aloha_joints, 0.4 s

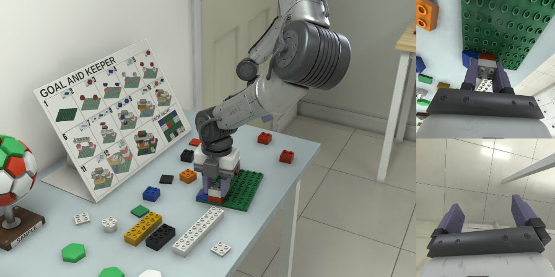R joints -48 1 3 86 25 -66 1, -101 -195 684, -37 36 -85, 37 90 22, 94. L joints 10 64 -76 110 28 -52 -55, 196 346 794, 0 0 -100, -86 51 0, 31. Torso joints 522. Base. Camera 393 1302 1492, -16 -85 -50, -98 19 -1
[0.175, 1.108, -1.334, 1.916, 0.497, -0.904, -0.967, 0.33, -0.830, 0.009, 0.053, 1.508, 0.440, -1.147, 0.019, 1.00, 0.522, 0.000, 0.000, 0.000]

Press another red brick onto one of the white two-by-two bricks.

[0.175, 1.108, -1.334, 1.918, 0.494, -0.910, -0.965, 0.44, -0.830, 0.009, 0.053, 1.506, 0.440, -1.146, 0.019, 1.00, 0.523, 0.000, 0.000, 0.000]
